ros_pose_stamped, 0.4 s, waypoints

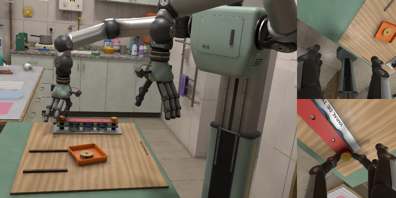R 541 -486 82, 1 -1 -100, 91 41 0, 30, tips 0 -25 145, 23 80 145, 0 23 147, -23 78 145. L 541 63 262, 0 0 -100, 0 -100 0, 126, tips 0 76 145, 23 -74 147, 0 -74 147, -23 -74 147. Base. Camera 1247 709 527, -70 -67 -24, -71 70 9
right_pose: {position: {x: 0.5411, y: -0.4863, z: 0.0821}, orientation: {x: 0.544, y: 0.839, z: -0.002, w: 0.005}}
right_gripper: {position: 0.0299}
right_thumb: {thumb_x: 0.0000, thumb_y: -0.0250, thumb_z: 0.1450}
right_index: {index_x: 0.0230, index_y: 0.0797, index_z: 0.1447}
right_middle: {middle_x: 0.0000, middle_y: 0.0226, middle_z: 0.1466}
right_ring: {ring_x: -0.0230, ring_y: 0.0778, ring_z: 0.1453}
left_pose: {position: {x: 0.5414, y: 0.0625, z: 0.2623}, orientation: {x: -1.000, y: 0.000, z: 0.001, w: 0.001}}
left_gripper: {position: 0.1261}
left_thumb: {thumb_x: 0.0000, thumb_y: 0.0757, thumb_z: 0.1449}
left_index: {index_x: 0.0230, index_y: -0.0741, index_z: 0.1465}
left_middle: {middle_x: 0.0000, middle_y: -0.0741, middle_z: 0.1465}
left_ring: {ring_x: -0.0230, ring_y: -0.0741, ring_z: 0.1465}
base: {forward: 0.0000, left: 0.0000, turn_left: 0.000}

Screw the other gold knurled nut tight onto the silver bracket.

right_pose: {position: {x: 0.5402, y: -0.4849, z: 0.0821}, orientation: {x: 0.125, y: 0.992, z: -0.005, w: 0.001}}
right_gripper: {position: 0.0303}
right_thumb: {thumb_x: 0.0000, thumb_y: -0.0253, thumb_z: 0.1444}
right_index: {index_x: 0.0230, index_y: 0.0927, index_z: 0.1367}
right_middle: {middle_x: 0.0000, middle_y: 0.0231, middle_z: 0.1466}
right_ring: {ring_x: -0.0230, ring_y: 0.0918, ring_z: 0.1373}
left_pose: {position: {x: 0.5415, y: 0.0627, z: 0.2623}, orientation: {x: -1.000, y: 0.000, z: 0.001, w: 0.001}}
base: {forward: 0.0000, left: -0.0001, turn_left: 0.000}
